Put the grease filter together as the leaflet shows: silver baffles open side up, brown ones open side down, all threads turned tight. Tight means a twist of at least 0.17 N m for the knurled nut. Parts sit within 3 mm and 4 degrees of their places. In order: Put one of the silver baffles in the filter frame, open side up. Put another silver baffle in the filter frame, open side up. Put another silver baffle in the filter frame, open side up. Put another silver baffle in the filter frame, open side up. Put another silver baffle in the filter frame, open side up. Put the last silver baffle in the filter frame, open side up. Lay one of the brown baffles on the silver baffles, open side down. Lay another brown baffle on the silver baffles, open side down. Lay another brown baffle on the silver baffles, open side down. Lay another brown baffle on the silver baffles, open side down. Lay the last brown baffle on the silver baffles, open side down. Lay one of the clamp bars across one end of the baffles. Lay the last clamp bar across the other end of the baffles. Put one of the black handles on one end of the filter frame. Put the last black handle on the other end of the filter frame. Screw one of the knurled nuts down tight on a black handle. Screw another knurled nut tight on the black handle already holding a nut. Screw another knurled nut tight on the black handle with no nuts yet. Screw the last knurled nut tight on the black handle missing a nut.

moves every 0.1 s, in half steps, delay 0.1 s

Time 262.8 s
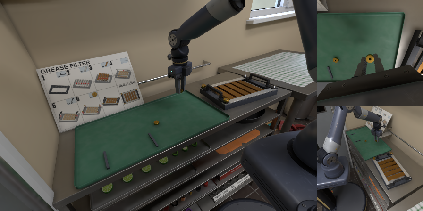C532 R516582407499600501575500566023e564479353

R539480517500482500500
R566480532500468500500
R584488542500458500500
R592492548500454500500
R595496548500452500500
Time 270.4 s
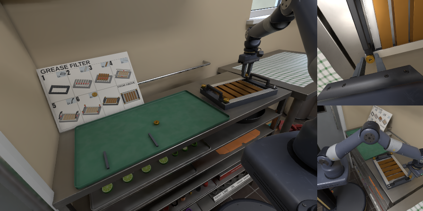C532 R624595464500600500406500467029e612502387

R501498499500412500500
R500498497499394501500
R499498499499392501500
R500498500501390501500
R500498497501390501500
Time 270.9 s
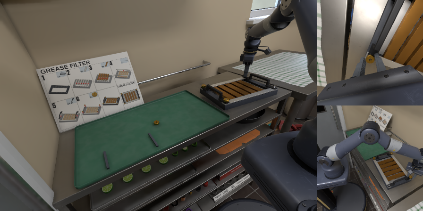C532 R624595464500600500455500411029e612502387

R500498497499392501500
R501498499499390501500
R501498499500392500500
R500498497500392500500
R499498499500388500500
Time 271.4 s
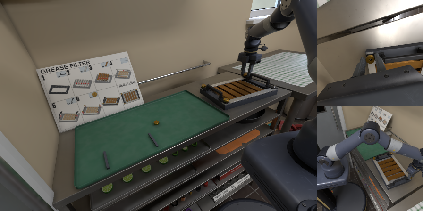C532 R624595464501600500562500422029e612502387

R501498499499388501500
R500498497499390501500
R500498497501392501500
R500498497501392501500
R501498499500392500500
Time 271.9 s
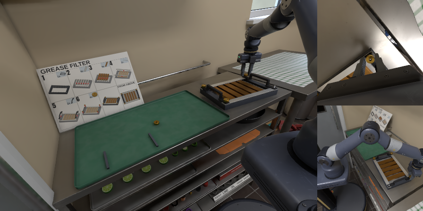C532 R623595464500600500600500506029e612502387

R501498499500390500500
R500498497499392501500
R500498497499390501500
R500498500500390500500
R501498499500392500500
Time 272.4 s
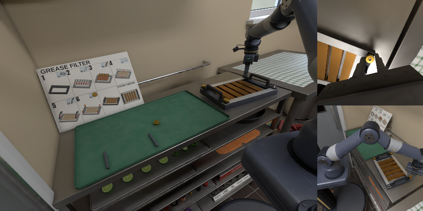C532 R624595464500600500536500593029e612502387

R500498497500390500500
R500498497501390501500
R500498497500392503500
R501498499500388500500
R500498500500398500500
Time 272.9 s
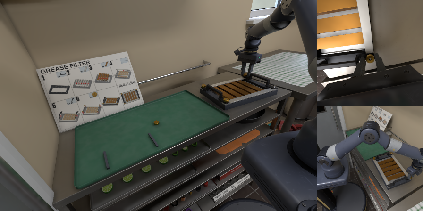C532 R624595464500600500446500584029e612502387

R499498499500436500500
hold
hold
R500498497500500500483
hold
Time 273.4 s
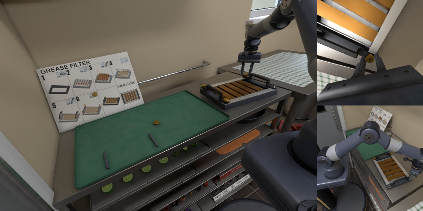C532 R623595464501600500412500548029e612502387

R501498499
hold
hold
hold
R501498499500546500500
R501498499500594500500
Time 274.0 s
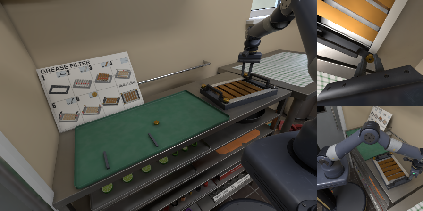C532 R624595464501600500412501548024e612502387

R501498499501608499500
R501498499501610499500
R500498500501608499500
R500498500501608499500
R500498500501608499500
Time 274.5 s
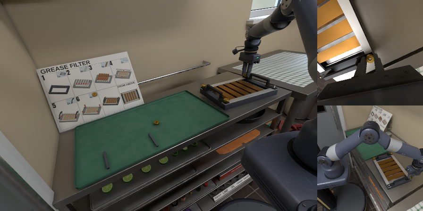C532 R624595464500600500491500600024e612502387

R500498500500610500500
R500498500500608500500
R500498500501612499500
R500498500501612499500
R500498500501608499500
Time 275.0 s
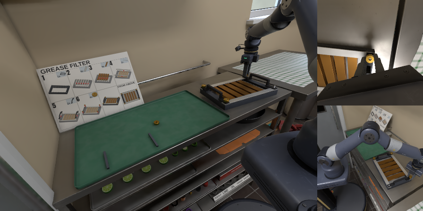C532 R624595464500600500582500558024e612502387

R500498500501610499500
R501498499501612499500
R501498499501610499500
R501498499501608499500
R501498499501610499500
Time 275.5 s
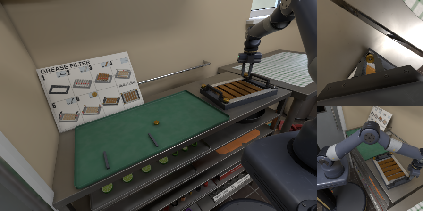C532 R624595464500600500591500458023e612502387

R501498499501610499500
R501498499500608500500
R500498500500610500500
R500498500501612499500
R500498500500610497500
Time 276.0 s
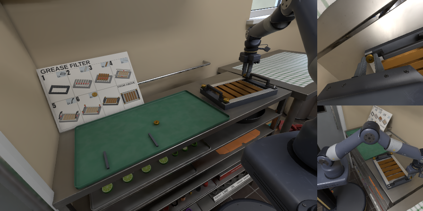C532 R624595464500600500509500400023e612502387

R500498500500608497500
R500498500501612499500
R500498500501608499500
R501498499501600499510
R501498499501564499506
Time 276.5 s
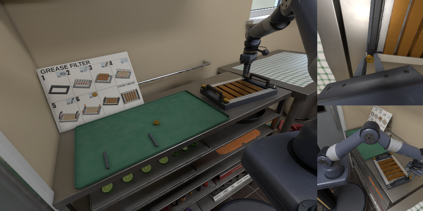C532 R624595464500600499418500442023e612502387

hold
hold
R499498499500492500500
R499498499501454501500
R500500497501412501500
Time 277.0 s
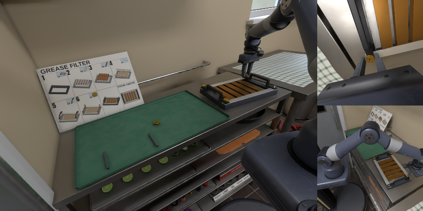C532 R624595464501600500406500465029e612502387

R501498496500394500500
R501498499500390500500
R500498500499392501500
R500498500499392501500
R500498497500390500500
